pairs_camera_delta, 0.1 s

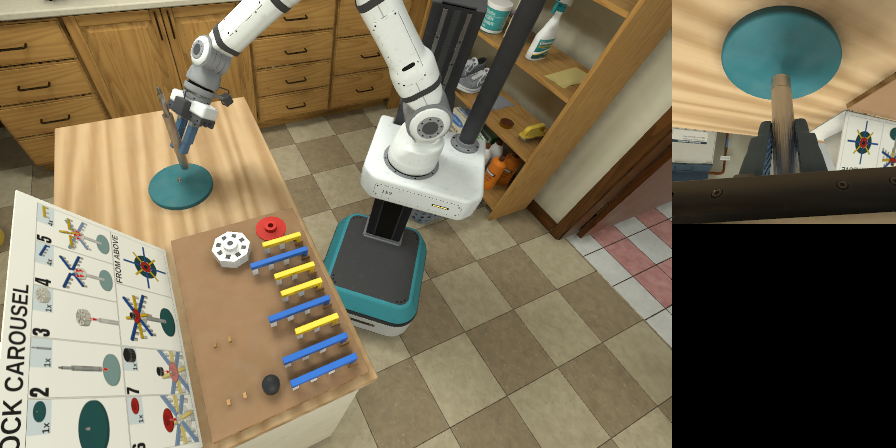R -381 -190 865, -44 86 27, 81 51 -29, 21. Base. Camera 1605, 9 -60 -80

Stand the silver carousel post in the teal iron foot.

position x=-10 y=+16 z=-6 rotation rx=-0.4 ry=-0.6 rz=-0.3 grip=-21 | base forward=+0 left=+0 turn_left=+0.0
